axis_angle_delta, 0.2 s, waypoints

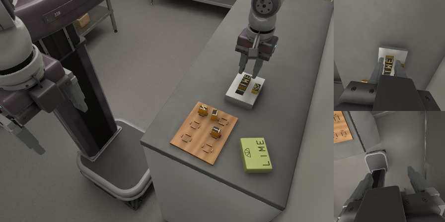R 315 -280 237, 0 0 -100, 0 -100 0, 94. L 527 202 66, 2 0 -100, 100 -2 2, 31. Camera 620 -372 577, -36 49 -79, 85 53 -5

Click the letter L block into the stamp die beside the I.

right position: -0.1 0.0 0.0; rotation: 0.15 -0.99 0.00 0.1
left position: -0.6 -4.3 1.3; rotation: 0.00 0.00 -1.00 18.3
